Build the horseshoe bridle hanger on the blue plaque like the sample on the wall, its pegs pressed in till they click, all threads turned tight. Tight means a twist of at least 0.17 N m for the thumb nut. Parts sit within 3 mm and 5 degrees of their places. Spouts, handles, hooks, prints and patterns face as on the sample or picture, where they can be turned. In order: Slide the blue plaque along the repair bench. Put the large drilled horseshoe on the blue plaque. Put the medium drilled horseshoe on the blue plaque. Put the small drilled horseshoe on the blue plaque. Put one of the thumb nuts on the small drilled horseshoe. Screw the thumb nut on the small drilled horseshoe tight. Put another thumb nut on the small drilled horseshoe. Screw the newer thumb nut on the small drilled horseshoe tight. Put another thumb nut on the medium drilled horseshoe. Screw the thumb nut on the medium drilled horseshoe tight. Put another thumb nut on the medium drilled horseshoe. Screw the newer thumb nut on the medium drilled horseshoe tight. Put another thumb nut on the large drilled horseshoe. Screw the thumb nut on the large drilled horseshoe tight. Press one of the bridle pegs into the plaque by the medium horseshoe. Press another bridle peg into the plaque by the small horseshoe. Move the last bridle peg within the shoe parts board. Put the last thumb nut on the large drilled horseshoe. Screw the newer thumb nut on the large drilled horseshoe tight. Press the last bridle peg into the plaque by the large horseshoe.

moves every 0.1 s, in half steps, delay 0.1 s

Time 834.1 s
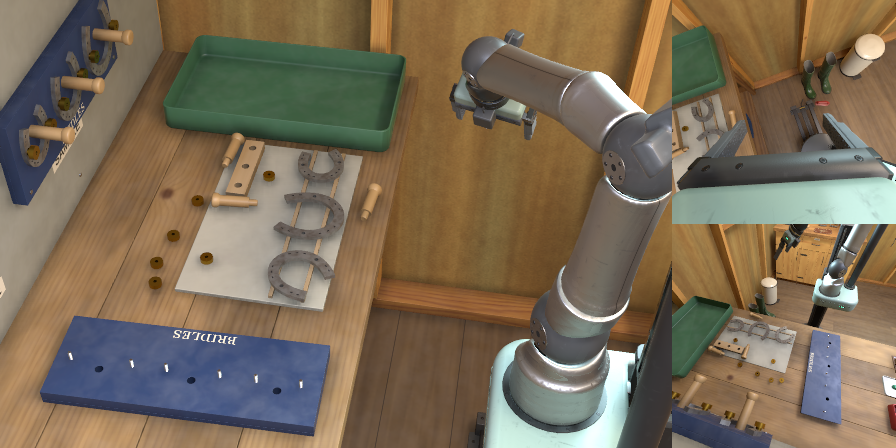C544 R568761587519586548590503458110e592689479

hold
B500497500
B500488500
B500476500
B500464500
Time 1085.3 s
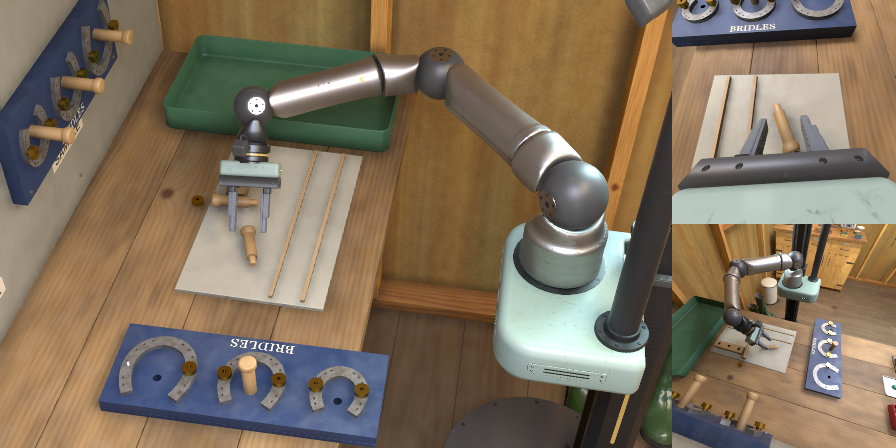C544 R458827589494576435400500509047e550777647

R500524500
R500538500498500501500
R500542500
R501534502
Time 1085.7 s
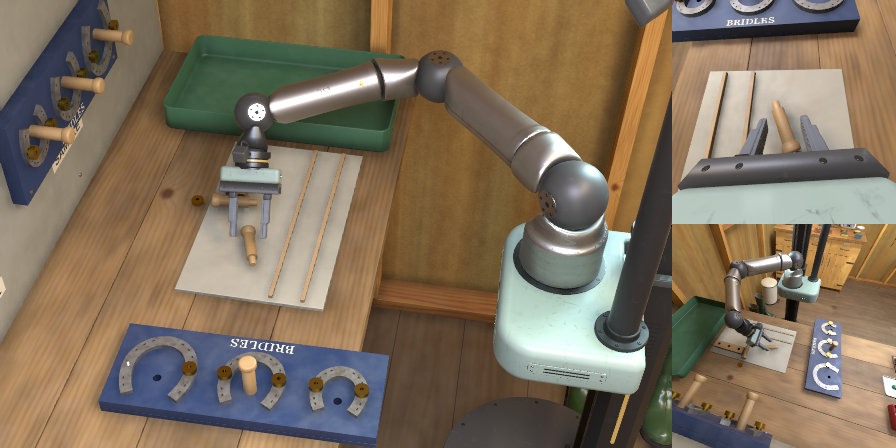C544 R458834589494575435400500509047e550782647

R500522500
R500512500
hold
hold
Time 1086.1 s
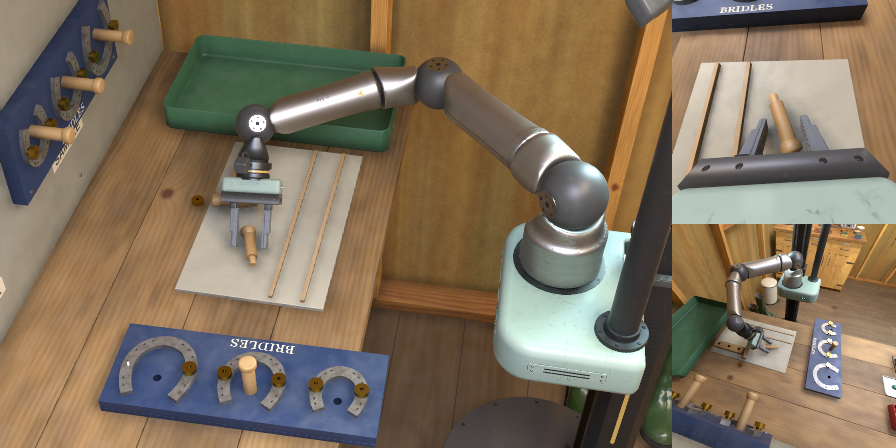C544 R458837589494575435400500509047e550783647

R500498500500500500460
R500498500500500500460
R500500500500500500460
R500502500500500500479
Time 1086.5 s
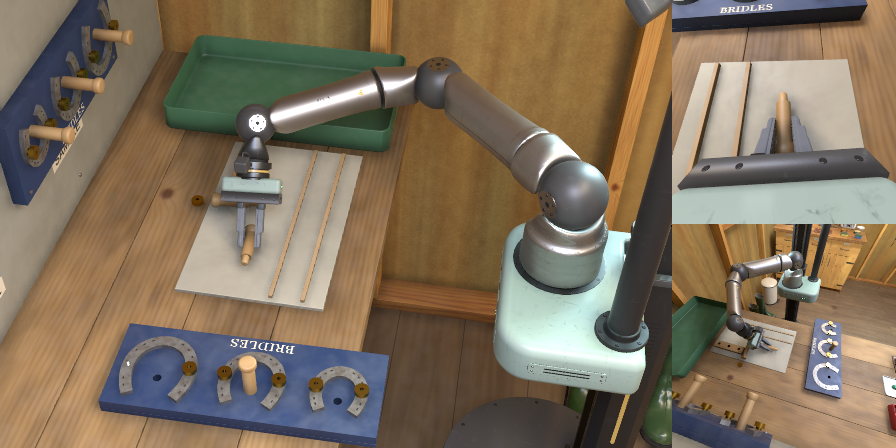C544 R458837589494575435400500509021e550783647

hold
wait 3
R502488499
R502474499
R500450500
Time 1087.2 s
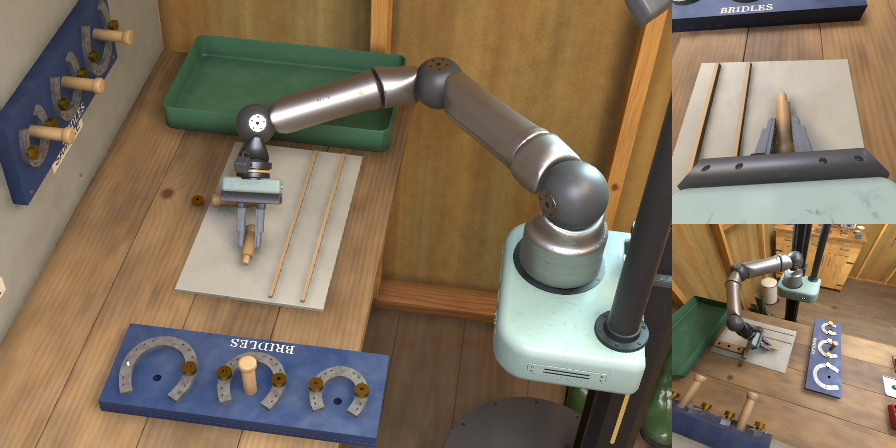C544 R459835589494575435400500509021e550782647

R498432501
R499420498501500502500
R502418493501498504500
R511432479503490512500
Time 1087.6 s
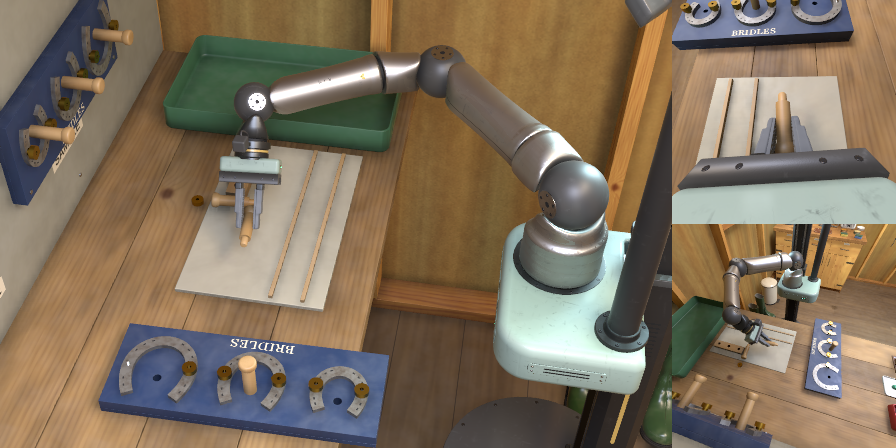C544 R458820589493576435400499509021e551773647

R518454464506482521500
R520476458507478527500
R519492454508478529500
R519498454507478527500
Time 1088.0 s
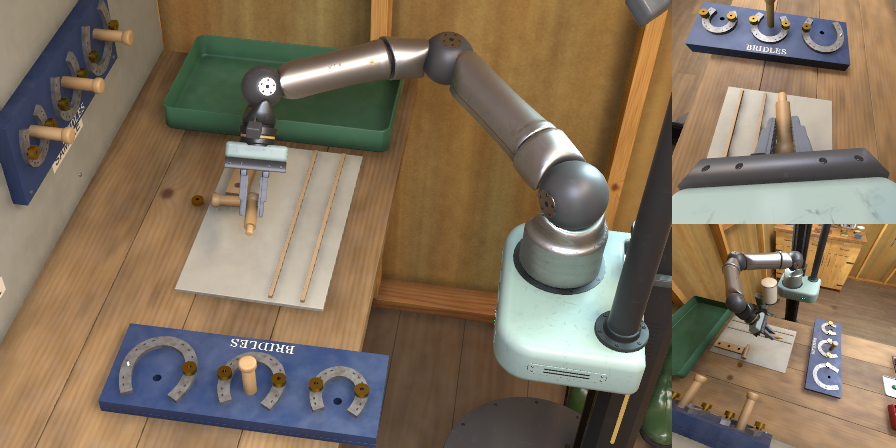C544 R462811581489577437402482495021e554769648

R521500453507478527500
R521500453507478527500
R521500453510478529500
R519500454510478529500
